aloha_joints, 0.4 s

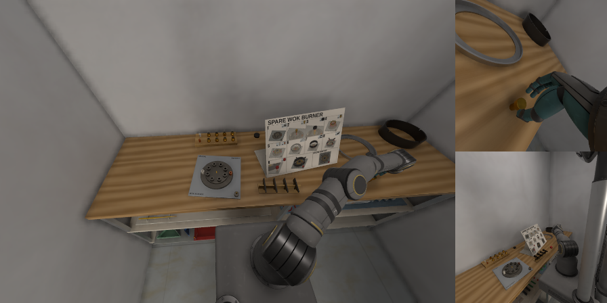R joints 48 76 -50 38 55 42 -8, 354 -600 60, 0 0 -100, 32 -95 0, 36, tips 13 14 105, 20 63 105, 5 63 105. Torso joints 526. Base. Camera 17 152 694, 65 -5 -76, -7 -100 0
[0.837, 1.335, -0.881, 0.661, 0.953, 0.736, -0.140, 0.45, 0.013, 0.014, 0.105, 0.020, 0.063, 0.105, 0.005, 0.063, 0.105, 0.526, 0.000, 0.000, 0.000]

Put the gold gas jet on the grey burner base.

[0.835, 1.345, -0.873, 0.671, 0.958, 0.717, -0.145, 0.45, 0.013, 0.015, 0.105, 0.020, 0.063, 0.106, 0.005, 0.063, 0.105, 0.526, 0.000, 0.000, 0.000]
